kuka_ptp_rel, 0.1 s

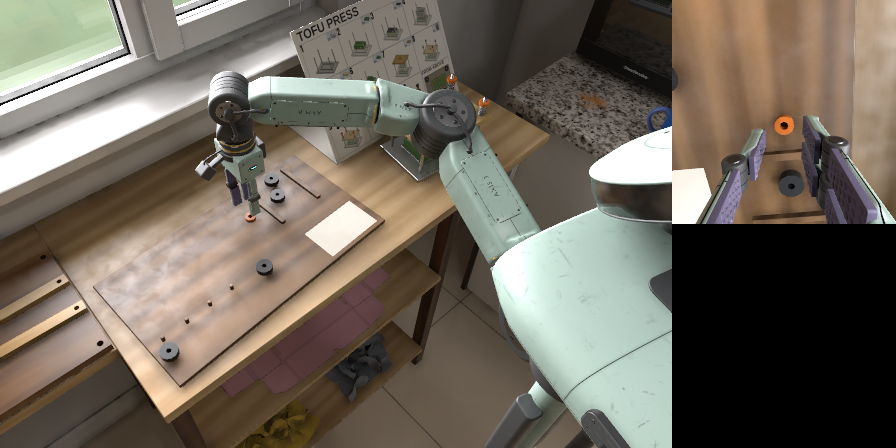R joints 5 112 -90 74 -69 96 -34, 710 333 63, 0 -1 -100, 97 26 0, 34. Torso joints 586. Base. Camera -40 484 864, 59 -27 -76, -41 -91 1

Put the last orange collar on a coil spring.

PTP_REL {A1 0.04, A2 -0.06, A3 -0.04, A4 0.12, A5 -0.04, A6 -0.11, A7 0.05}
